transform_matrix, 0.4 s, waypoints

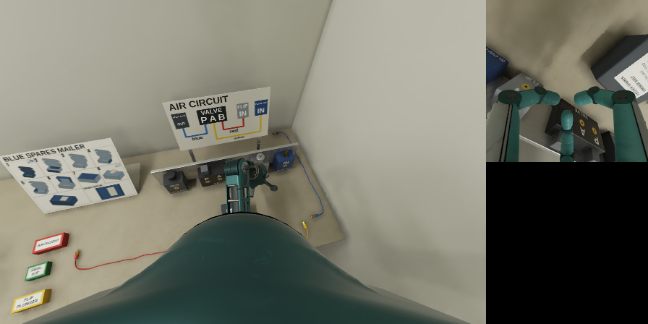R 454 -44 928, 13 2 -99, -38 93 -3, 26, tips 0 -21 136, 18 10 136, -19 11 136. Base. Camera 100 0 1672, 53 0 -85, -1 -100 0
matrix: -0.918 -0.377 0.126 0.454 -0.377 0.926 0.021 -0.044 -0.125 -0.029 -0.992 0.928; gripper: 0.026; thumb: 0.000 -0.021 0.136; index: 0.018 0.010 0.136; middle: -0.019 0.011 0.136
base: 0.000 0.000 0.000

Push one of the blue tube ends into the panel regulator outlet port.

matrix: -0.983 0.126 0.132 0.441 0.129 0.992 0.014 -0.078 -0.129 0.031 -0.991 0.927; thumb: 0.000 -0.021 0.137; index: 0.018 0.011 0.137; middle: -0.019 0.010 0.136
